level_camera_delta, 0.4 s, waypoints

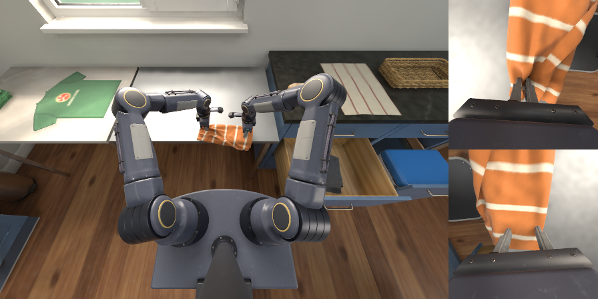R 121 734 507, 0 100 5, 0 -5 100, 50. L -105 733 534, 0 100 0, 0 0 -100, 7. Base. Head 0 62. Camera 1103, 0 88 47, 100 0 0

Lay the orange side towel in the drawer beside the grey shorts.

R500502502501500500494 L499503500500500500498 B500500500 E500500
